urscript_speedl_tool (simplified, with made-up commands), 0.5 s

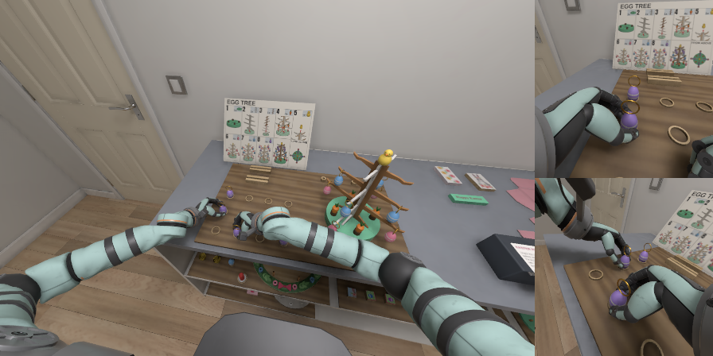R -105 554 303, -47 87 -17, -34 0 94, 23, tips 12 21 104, 20 57 105, 5 57 105. L -176 556 395, 67 71 24, 33 0 -94, 23, tips 13 -21 104, 20 -56 105, 5 -57 105. Base. Head 10 41. Camera 584, -1 70 71, 100 1 0

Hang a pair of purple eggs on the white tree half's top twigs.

right: speedl(in_tool([-0.007, 0.020, -0.147, -0.07, 0.02, 0.24]), a=5)
right: rq_move(232)
right: set_thumb([0.000, 0.000, 0.000])
right: set_index([0.000, -0.002, 0.000])
right: set_middle([0.000, -0.004, -0.002])
left: speedl(in_tool([0.114, 0.012, -0.101, -0.20, -0.10, 0.09]), a=5)
left: rq_move(231)
left: set_thumb([0.000, -0.002, -0.001])
left: set_index([0.000, 0.000, 0.000])
left: set_middle([0.000, 0.000, 0.000])
set_base([0.000, 0.000, 0.000])
set_head([0.00, 0.00])
